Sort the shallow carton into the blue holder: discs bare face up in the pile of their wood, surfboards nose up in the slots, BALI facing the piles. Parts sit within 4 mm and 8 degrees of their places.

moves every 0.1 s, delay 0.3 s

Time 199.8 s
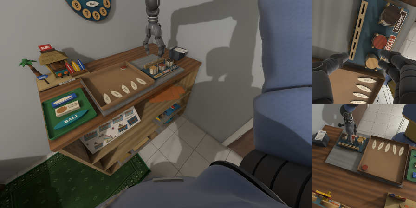C548 R487576439501600499575498433077t500449677i515550678m485550678e565472362

R447499500500528500500e449509504
R446499500500528501500e449510502
R446499500499529501500e447513501
R448500500499527500500e447514498
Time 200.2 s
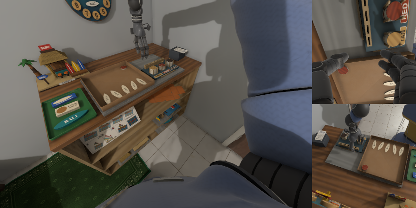C548 R465576440502600498540497409078t500449677i515550678m485550678e543473364

R454508500500522500500e453516499
R462516500501516500500e464521503
R472524500501508501500e476523507
R481528500500502501500e484523508
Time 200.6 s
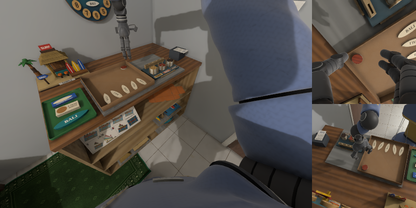C548 R443577440501600496502496400078t500449677i515550678m485550678e521478363

R487523499e489520508
R491516498
R495507498501500500500
R499502499
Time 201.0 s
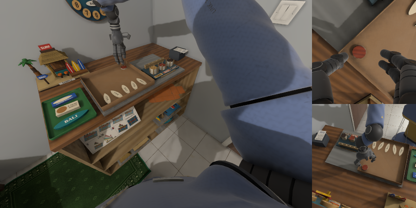C548 R434588441500600496494496400078t500449677i515550678m485550678e513486365

hold
hold
R500504499
R500509500
